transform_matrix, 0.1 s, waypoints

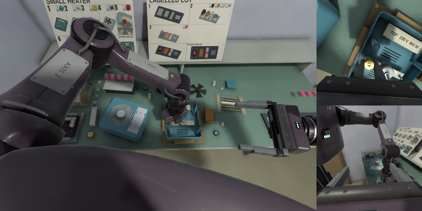R 310 -168 363, -4 98 -21, 100 6 5, 110. L 415 12 46, 0 0 -100, 60 -80 0, 23. Base. Camera 120 14 706, 49 12 -86, 24 -97 0
right matrix: -0.057 0.997 -0.044 0.310 0.209 0.055 0.976 -0.168 0.976 0.046 -0.212 0.363; gripper: 0.110
left matrix: 0.803 0.596 -0.005 0.415 0.596 -0.803 -0.001 0.012 -0.004 -0.002 -1.000 0.046; gripper: 0.023
base: 0.000 0.000 0.000

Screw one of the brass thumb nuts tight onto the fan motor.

right matrix: -0.057 0.997 -0.044 0.310 0.210 0.055 0.976 -0.168 0.976 0.046 -0.213 0.362
left matrix: 0.992 0.124 -0.001 0.415 0.124 -0.992 -0.006 0.011 -0.002 0.006 -1.000 0.047; gripper: 0.016
base: 0.000 0.001 0.001
